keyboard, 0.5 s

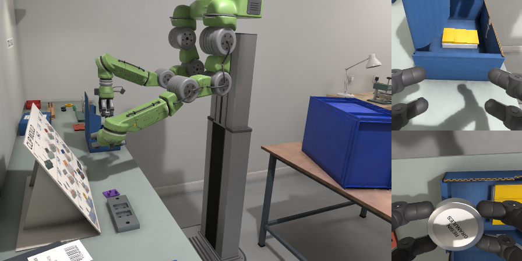R -416 395 1461, -3 100 0, 40 1 -92, 38, tips 19 -28 130, 18 26 130, -18 25 130, -18 -27 130. L -347 438 1213, -35 48 81, 92 0 40, 60, tips 18 38 139, 18 -38 139, -18 -38 138, -18 38 139. Base. Camera 505, 2 29 96, 100 -5 0

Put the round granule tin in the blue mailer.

R> d4 f59 s82 x15 L> x1
